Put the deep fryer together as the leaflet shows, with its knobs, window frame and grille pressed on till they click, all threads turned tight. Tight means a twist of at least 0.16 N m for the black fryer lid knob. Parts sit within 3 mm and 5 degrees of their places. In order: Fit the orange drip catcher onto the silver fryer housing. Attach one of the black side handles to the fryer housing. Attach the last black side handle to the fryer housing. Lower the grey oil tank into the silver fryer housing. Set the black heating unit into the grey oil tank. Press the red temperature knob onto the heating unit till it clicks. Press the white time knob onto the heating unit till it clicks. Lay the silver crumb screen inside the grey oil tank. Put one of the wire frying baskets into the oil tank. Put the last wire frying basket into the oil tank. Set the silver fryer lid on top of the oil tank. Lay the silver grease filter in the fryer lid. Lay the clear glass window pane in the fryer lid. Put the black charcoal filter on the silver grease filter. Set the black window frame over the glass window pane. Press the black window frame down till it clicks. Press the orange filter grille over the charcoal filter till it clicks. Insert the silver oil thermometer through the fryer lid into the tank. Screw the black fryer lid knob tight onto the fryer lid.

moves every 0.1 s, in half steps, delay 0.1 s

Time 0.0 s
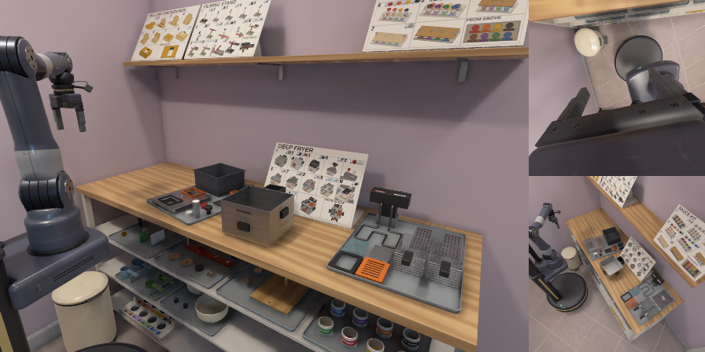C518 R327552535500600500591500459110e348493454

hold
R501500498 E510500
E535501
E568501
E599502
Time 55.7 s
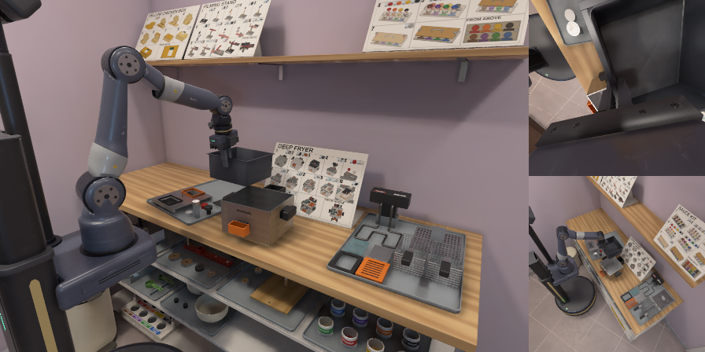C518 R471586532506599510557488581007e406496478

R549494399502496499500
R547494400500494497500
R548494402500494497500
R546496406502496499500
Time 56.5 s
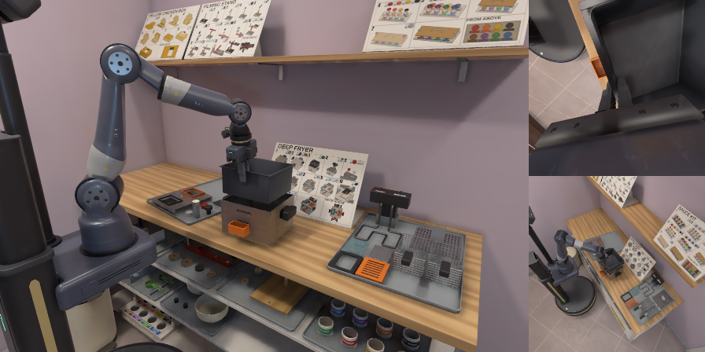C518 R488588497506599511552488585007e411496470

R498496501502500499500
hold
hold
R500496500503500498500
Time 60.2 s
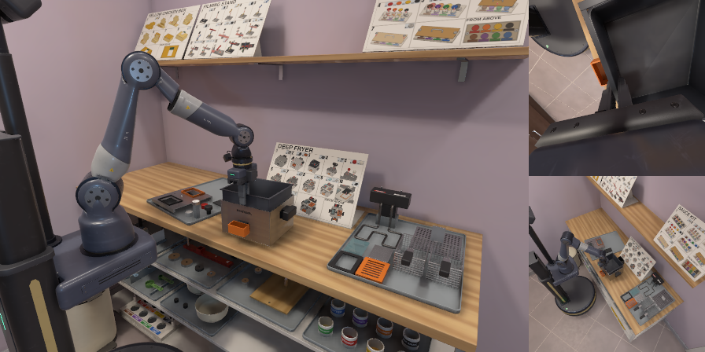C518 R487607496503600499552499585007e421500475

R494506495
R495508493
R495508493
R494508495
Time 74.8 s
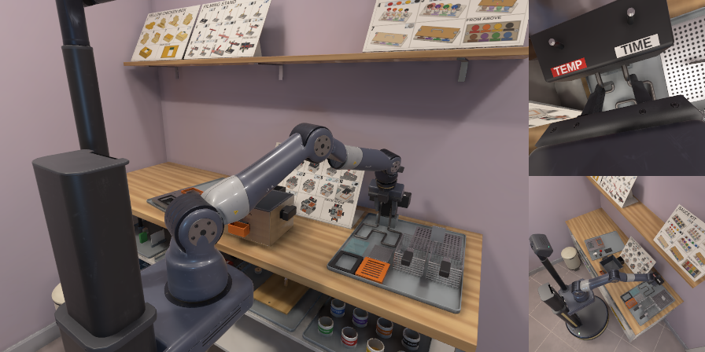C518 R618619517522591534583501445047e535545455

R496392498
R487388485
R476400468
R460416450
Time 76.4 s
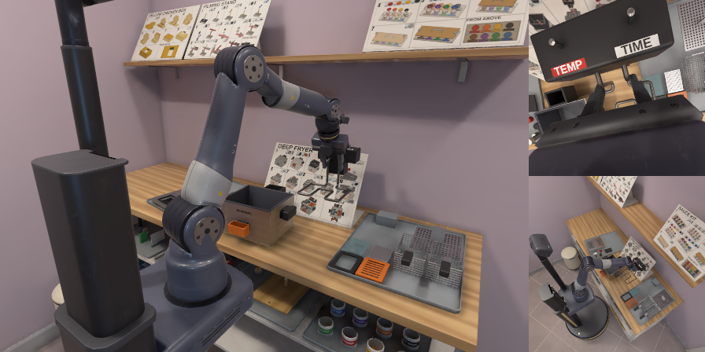C518 R558579512523591535584500446047e488499436

R401494536502498499500
R400494535
R400494535503498501500
R400494535
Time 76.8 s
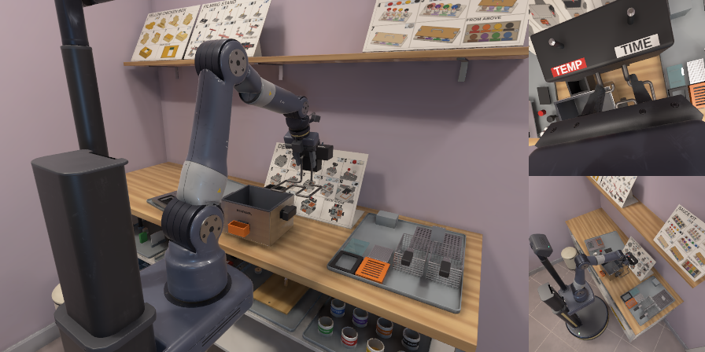C518 R536579520523591535585500447047e479496435

R403494535
R400494535502498499500
R404498534
R423516526503498501500
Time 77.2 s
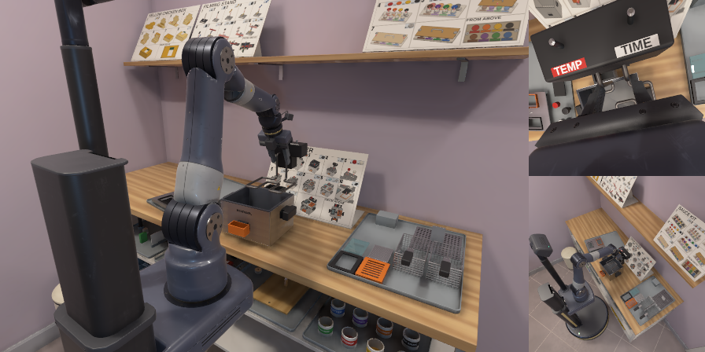C518 R515579528523591535585499448047e473496435

R446538517
R474556508
R491564501
R501558497
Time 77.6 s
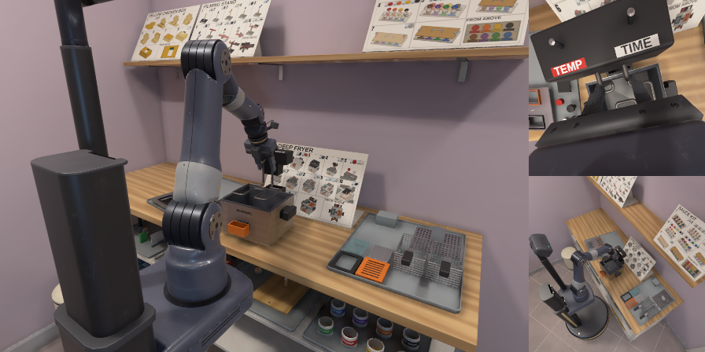C518 R507591531522591536585500448047e473497440

R502546496
R502524496
hold
hold
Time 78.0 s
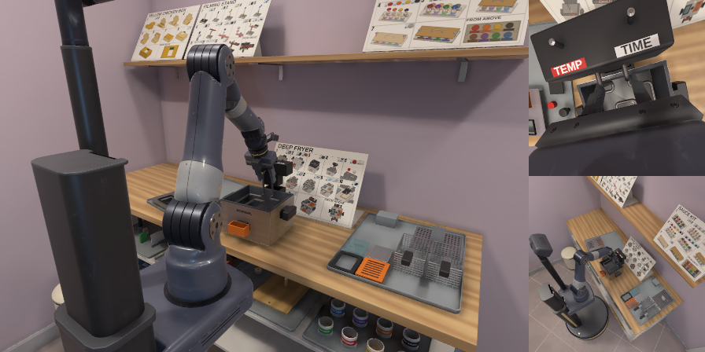C518 R508598531522591536585500448047e474498443

R501494497503500498500
hold
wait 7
R502494496
hold
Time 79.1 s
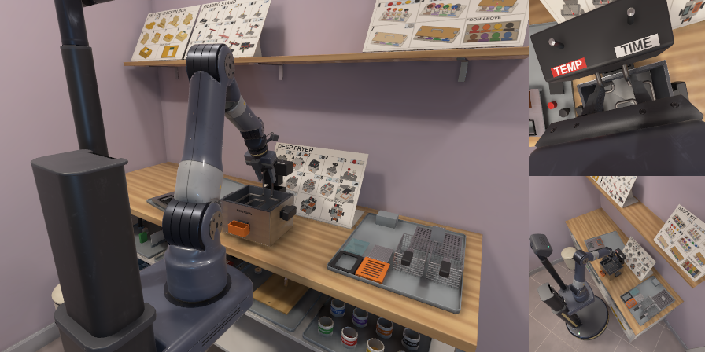C518 R508598531522590536585500448047e474498443

hold
hold
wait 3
R502498499
R502502499
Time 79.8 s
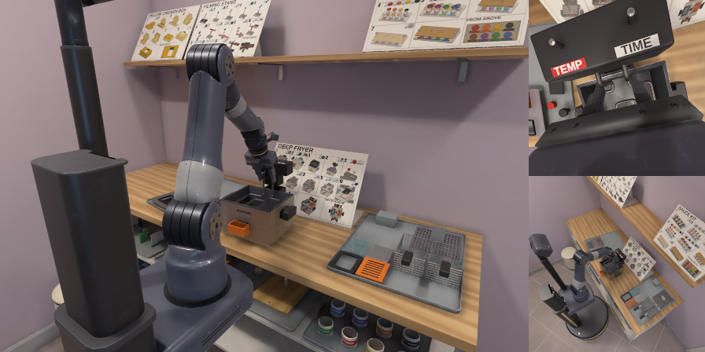C518 R508598530522590536585500448047e474498443

R502504499
R501504497500500500500
R502504496
R501506497
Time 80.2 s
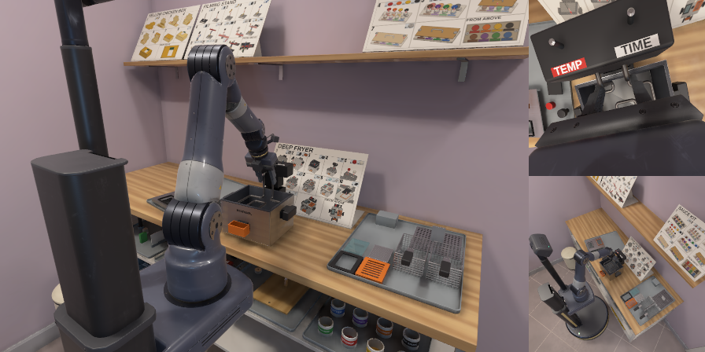C518 R508600531522591536585500448047e474499444

R501506497
R501506497
R501506497
R499506498
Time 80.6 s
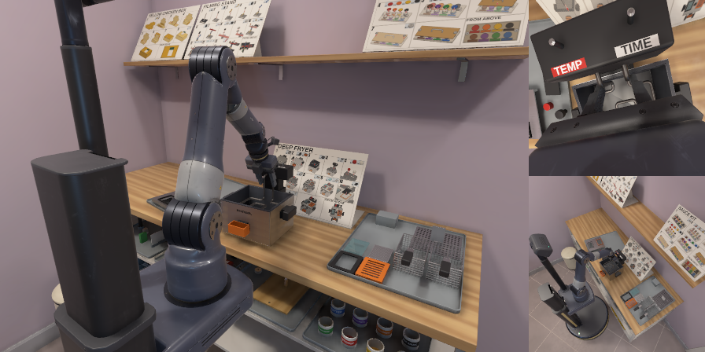C518 R508603530522591536585500448047e475499446

R499504498
hold
hold
hold
R499508498
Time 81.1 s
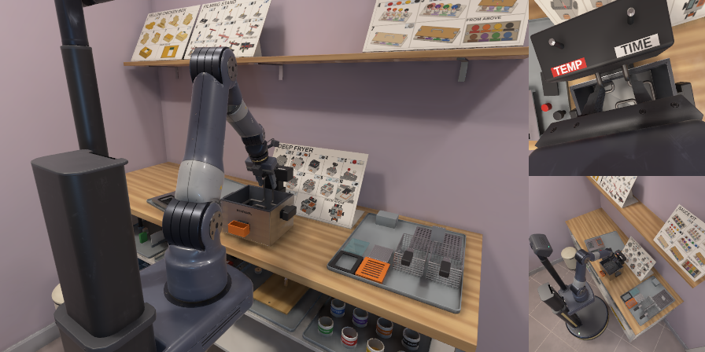C518 R508604530522591536585500448047e475500446

R499522498
R499528498
R499524498
R499520498
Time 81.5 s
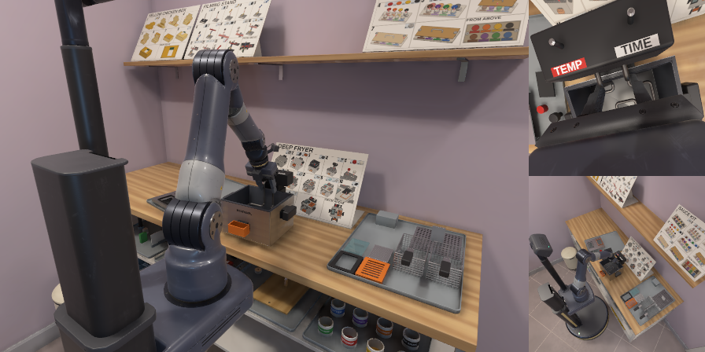C518 R508610530522591536585500448047e476501450

R499514498
R499510498
R499508498
R499504498
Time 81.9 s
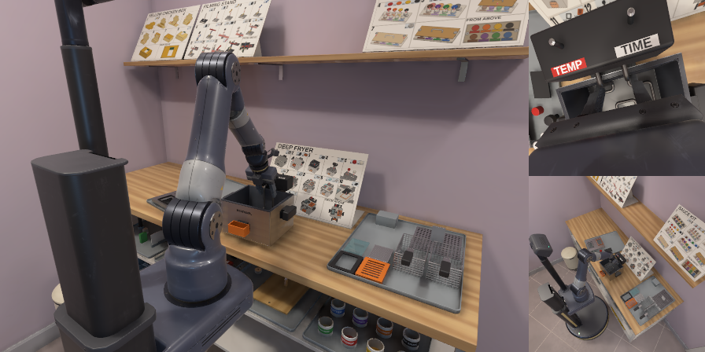C518 R508613530522591536585500448047e477502452

hold
hold
R499498498500500500510
R499498498500500500506
hold
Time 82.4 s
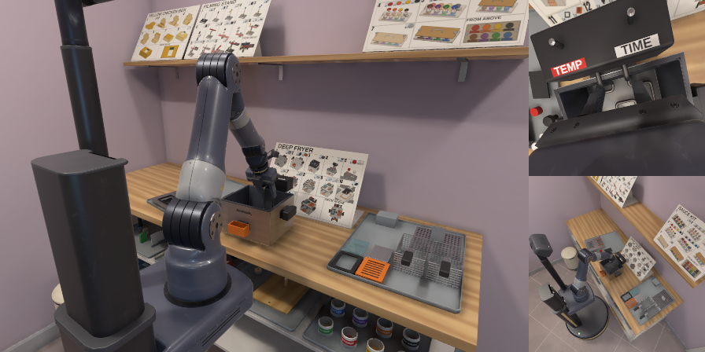C518 R508614531522591535585500448055e477502452

hold
hold
hold
R502476499
R502454499
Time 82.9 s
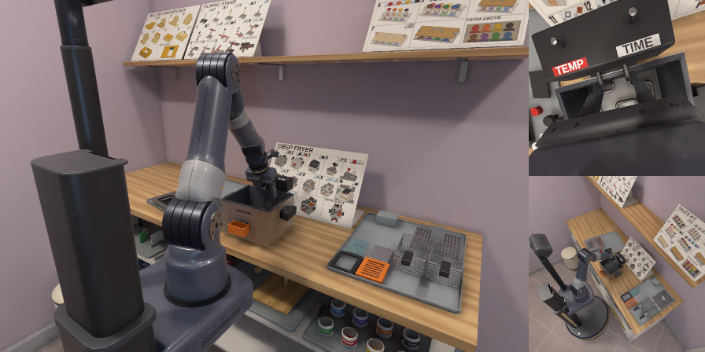C518 R508613530522591535585500448053e476502451

R501450497
R501458497
R501476497
hold
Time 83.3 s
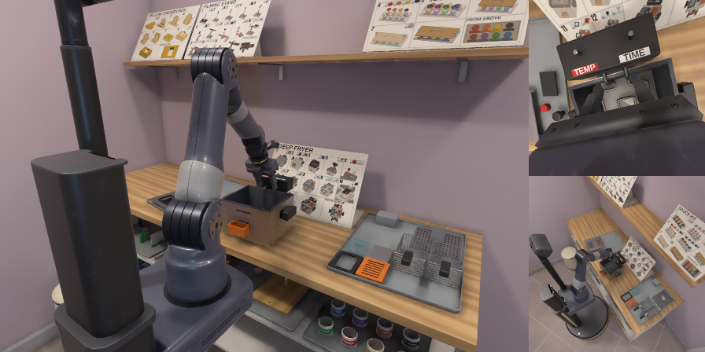C518 R508603530522591536585500448053e475499446

R500498500
hold
hold
hold
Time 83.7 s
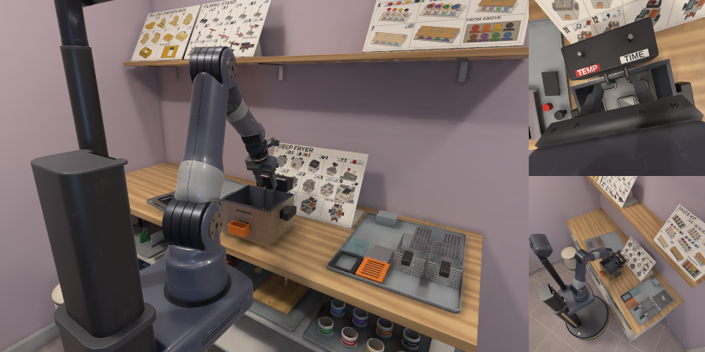C518 R508603531522591536585500448053e475499446

R501472497500500500489
R499444498
R485424506499502503500
R467426515496506505500
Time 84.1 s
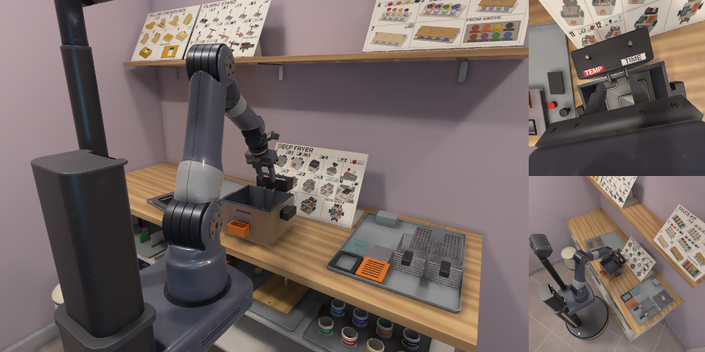C518 R507593531522591535585500447042e473497441

R442466528491510508500
R421514540490514510500
R413538543488516511500
R413544540488514511500
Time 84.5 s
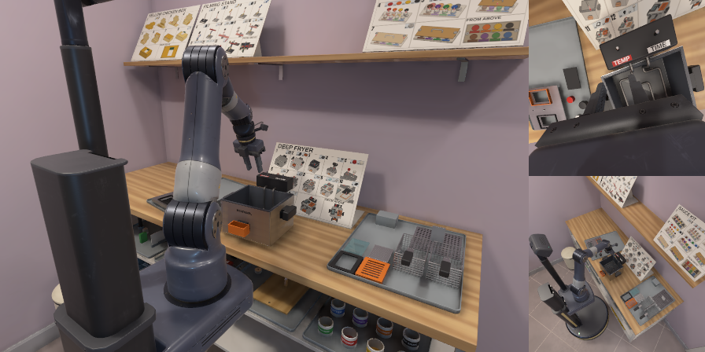C518 R491592539518595526579501439042e469500449

R413546540491514511500
R413544540491516511500
R413544540489516512500
R416544541489514512500
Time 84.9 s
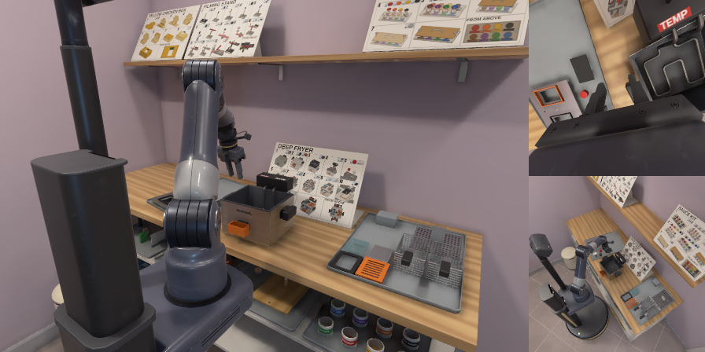C518 R472602549513598516571502430042e464508464

R415544542491514511500
R413544540490514510500
R415542539488514511500
R417542538491514511500
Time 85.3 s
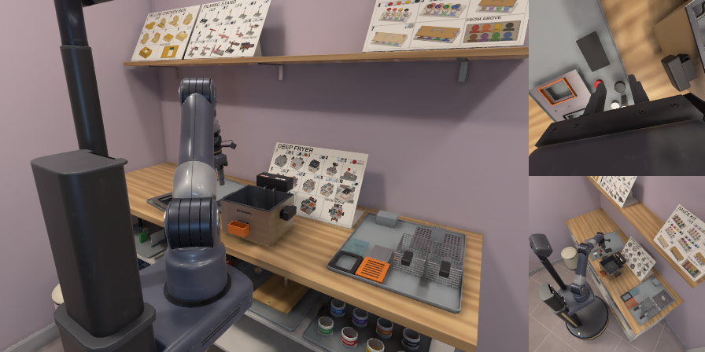C518 R453612558506600506563500422042e457521478

R424548535492514510500
R436550530492512510500
R462550516
R488544503499502503500
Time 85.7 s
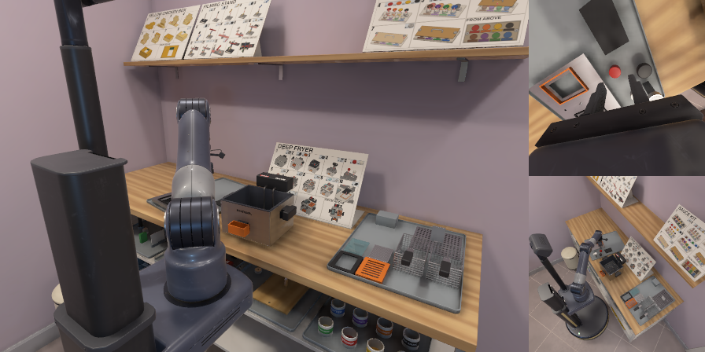C518 R439623565501600500556499417042e451534488

R501524497
hold
R501498497
hold
hold
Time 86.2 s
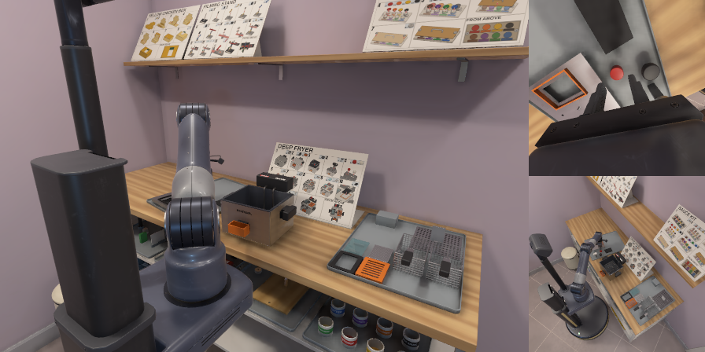C518 R439626565500600500556500417042e451535489

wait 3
R502520499
R502542499
R502550499
R501544497
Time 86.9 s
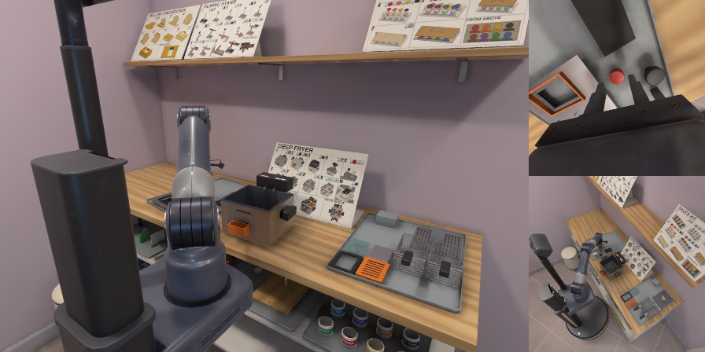C518 R439634565500600500556500417042e451539491

R501536497
R501526497
R501512497
hold
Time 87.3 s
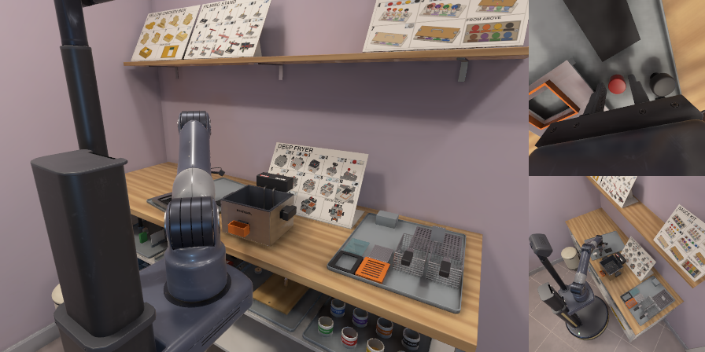C518 R439640565500600500556500417042e451541492

hold
hold
R501498497500500500460
R501498497500500500460
R502498499500500500461
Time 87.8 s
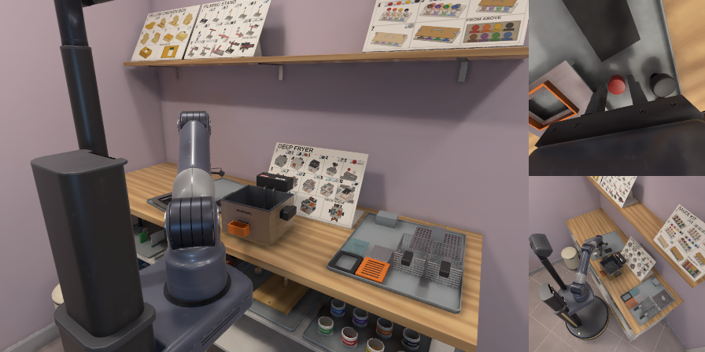C518 R439640565500600500556500417030e451541492

hold
R501498497
hold
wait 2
R502470499
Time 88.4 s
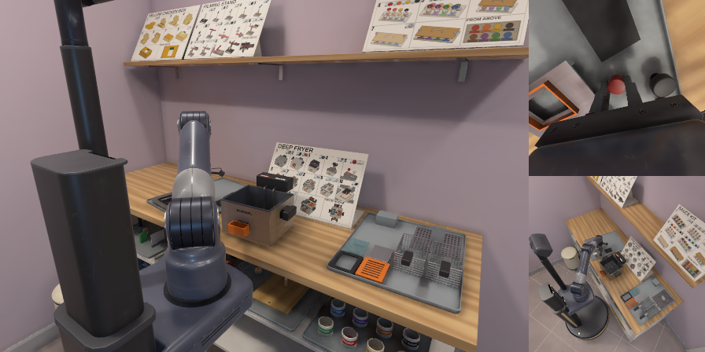C518 R439640565500600500556500417029e451541492

R502440499
R505414497
R513402494
R532402490500502500500
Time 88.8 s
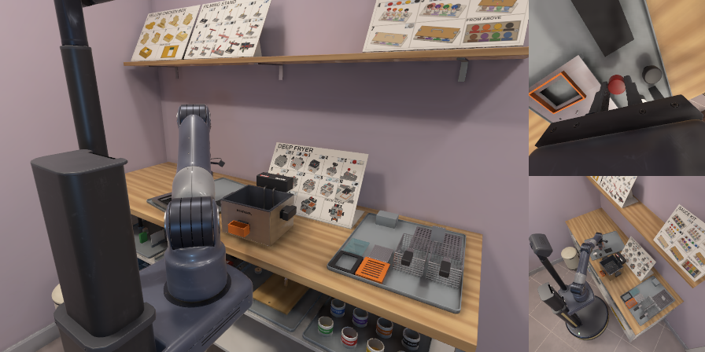C518 R440623565500600500556500417029e452533488

R553414485
R573426479500502500500
R587442474500504500500
R592450475500504500500
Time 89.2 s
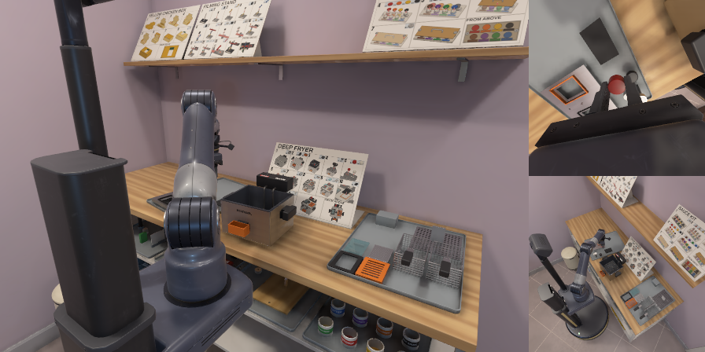C518 R455607561500600501554501416029e460523481

R594452474500504500500
R593454473499504498500
R593454473499504498500
R593454473500504500500
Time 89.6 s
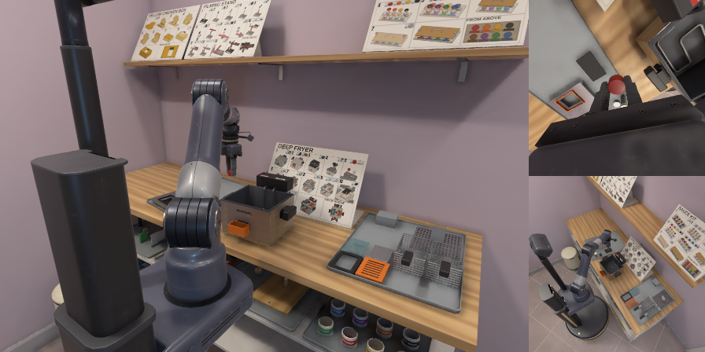C518 R476597555500600500552500414029e469517474

R593454473500504500500
R594454474500504500500
R594456474500504500500
R590462475499504498500
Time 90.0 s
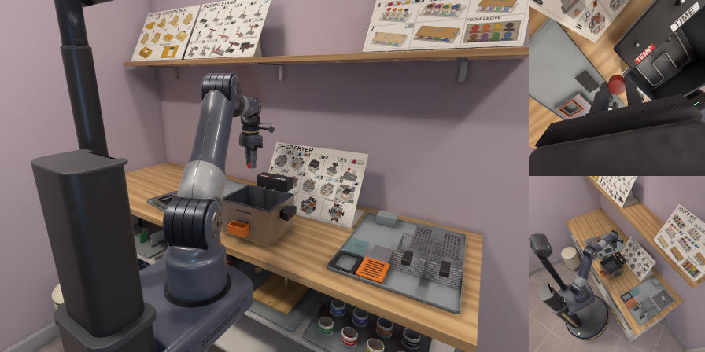C518 R496588550499600500549501413029e477514469

R581474476499504498500
R549506483
R519532492
R503528498
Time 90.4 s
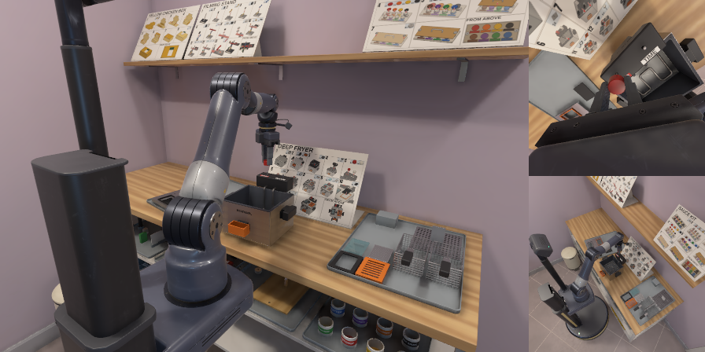C518 R508588547500600500548500412029e482514469

hold
hold
hold
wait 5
R501500497501500502500
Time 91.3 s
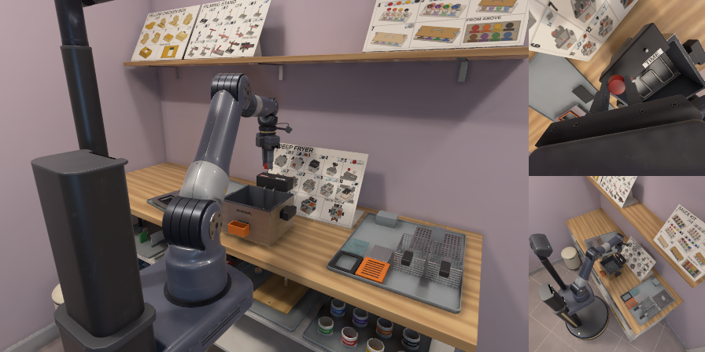C518 R508589547500600500548500412029e482514469

R498504497
R498508497501500502500
R498508497
R501508497
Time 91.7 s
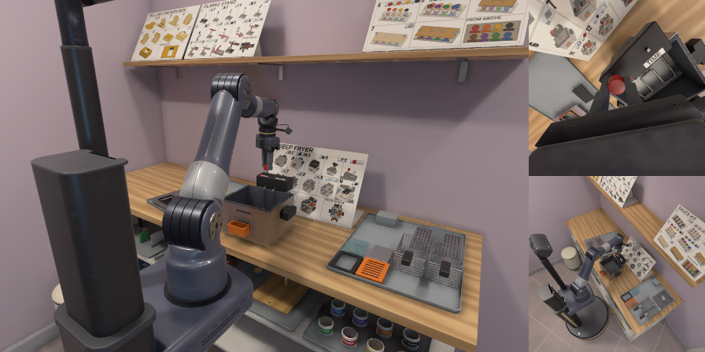C518 R507591547499600500548501412029e482514469

R501508497
R501508497
R501508497
R501508497
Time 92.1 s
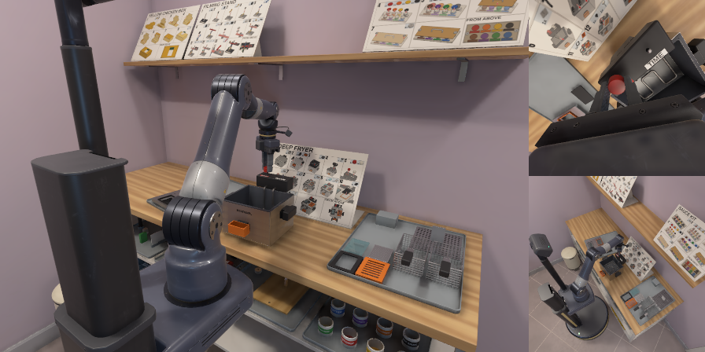C518 R508593547499600501548501412029e483515469

R501508497
R501508497
R501510497
R501510497
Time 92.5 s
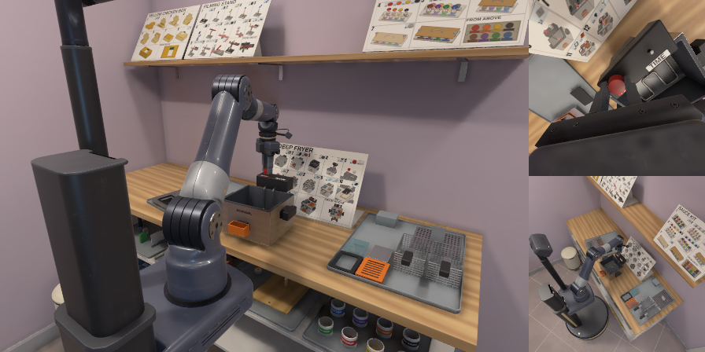C518 R508595547499600501548501412029e483515470

R501510497
R501514497
R499518496
R499522496
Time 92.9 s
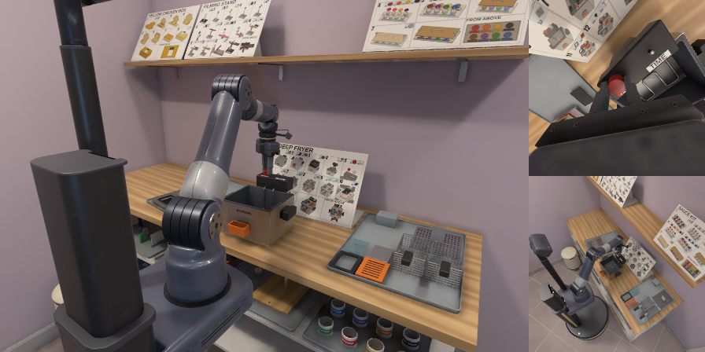C518 R508596547499600501548501412029e483515470

R501524497
R501526497
R502500499500500500500
R501498497
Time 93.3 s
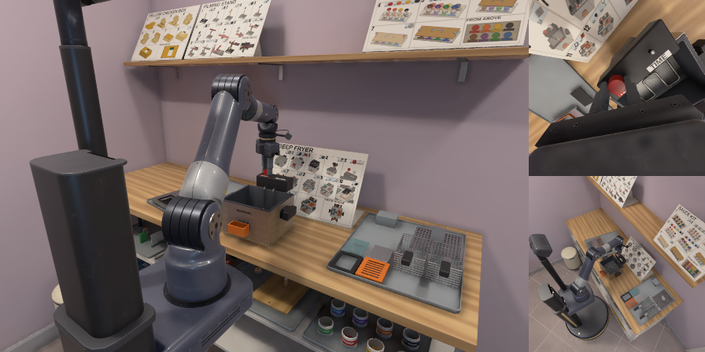C518 R508596547499600501547502412029e483515470

hold
hold
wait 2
R501498497498500501510
R501498497498500501507
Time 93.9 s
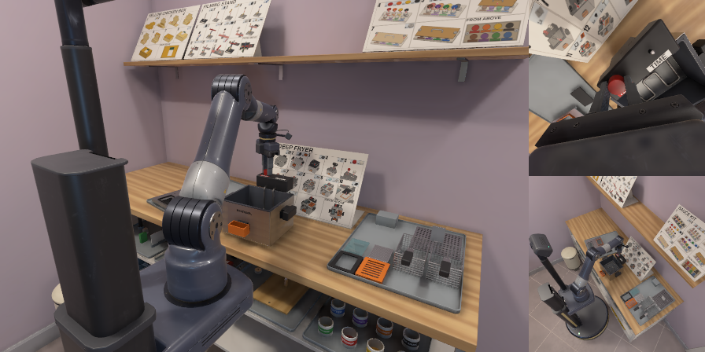C518 R508596547499600501548501412029e483515470

hold
hold
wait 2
R501472497500500500506
R495446496
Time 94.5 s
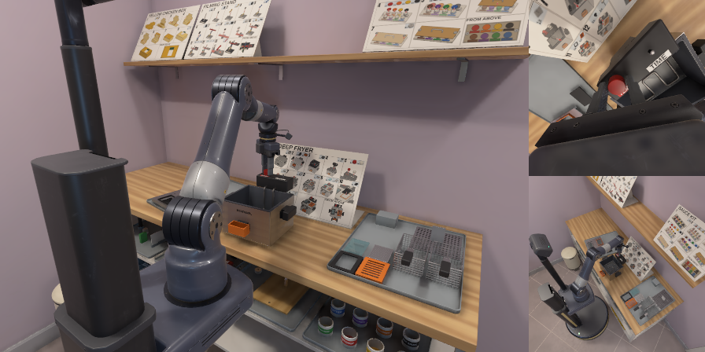C518 R508595547499600500548501412037e483515469

R468438495502504499500
R437452497500506500500
R416484497500506500500
R403516496500508500500
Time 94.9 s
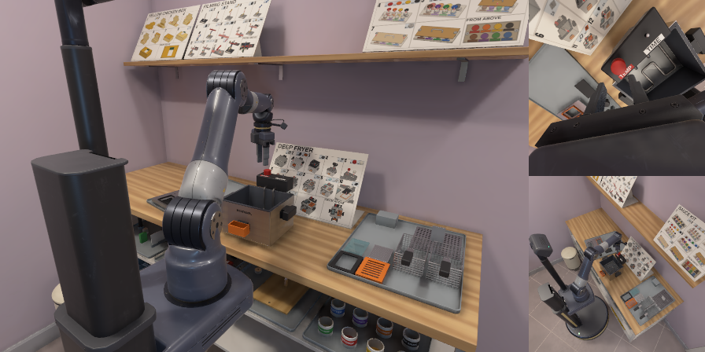C518 R498584547499600501545501411042e477511466

R399530494500510500500
R397530495500510500500
R397530495500508500500
R397530495500508500500
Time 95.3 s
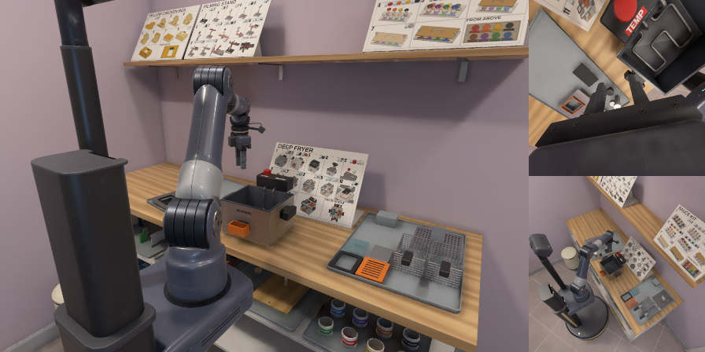C518 R476591546500600501538501408042e467510466

R400530496500508500500
R400530496501508502500
R400530496501510502500
R399530494500510500500
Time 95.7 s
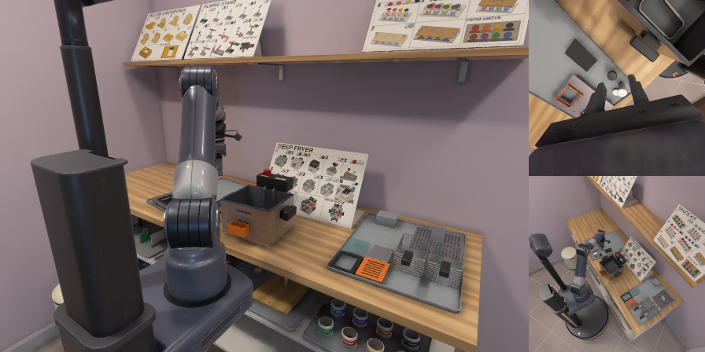C518 R453598546500600500532500405042e458511467

R402534495500508500500
R406538494500508500500
R424548496501506502500
R449560496501504502500
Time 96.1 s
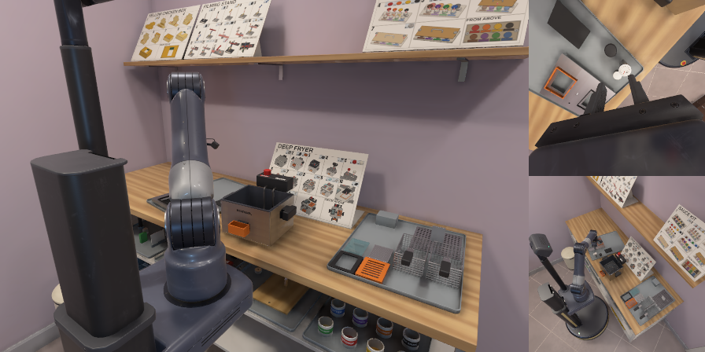C518 R432606545501600500526500403042e449515471

R473568496
R489570498
R496562498
R501548497
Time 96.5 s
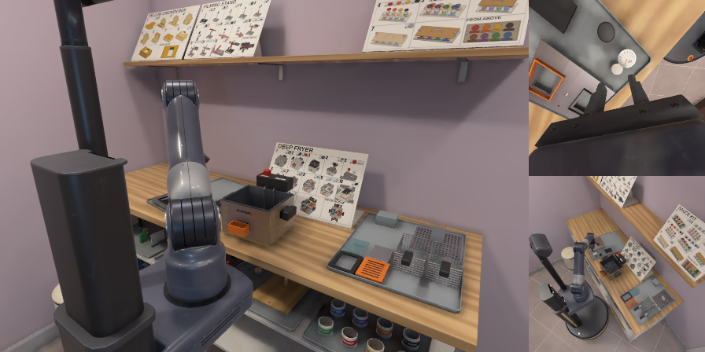C518 R426621545500600500525500403042e446521476

R501526497
hold
hold
R502498499
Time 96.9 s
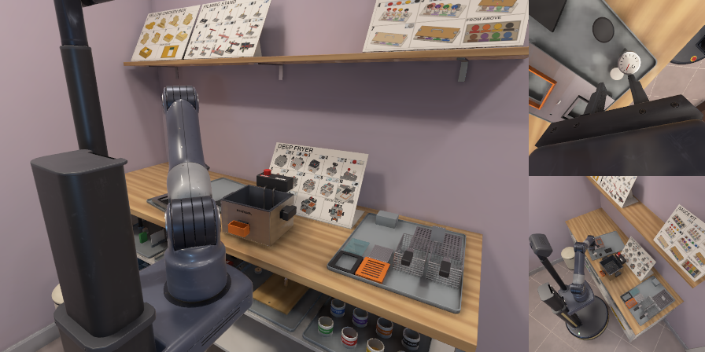C518 R426627545500600500525500403042e445522477

hold
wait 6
R501520497
R501540497
R501550497
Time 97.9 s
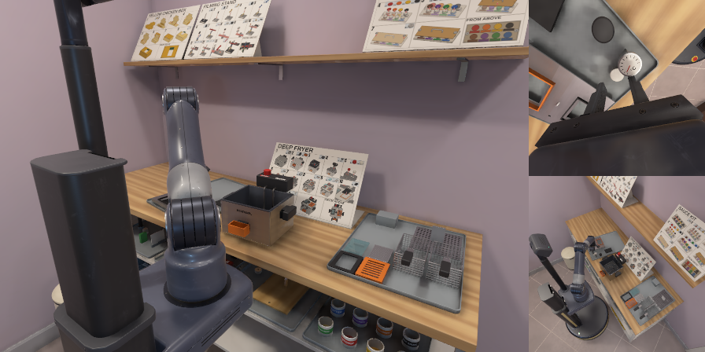C518 R426631545500600500525500403042e445524479

R501546497
R501538497
R501526497
R501512497
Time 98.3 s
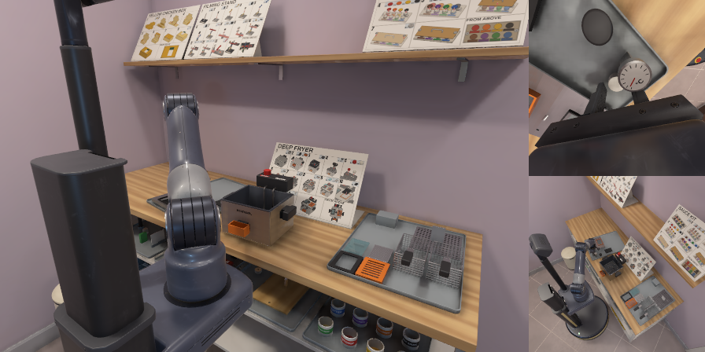C518 R426640545500600500525500403042e444528482

hold
hold
R502498499500500500460
R502498499500500500460
R502498499500500500460
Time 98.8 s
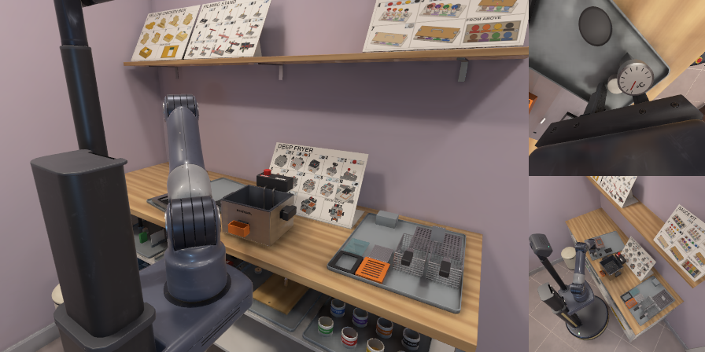C518 R426640545500600500525500403036e444529482

hold
hold
hold
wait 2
R501472497
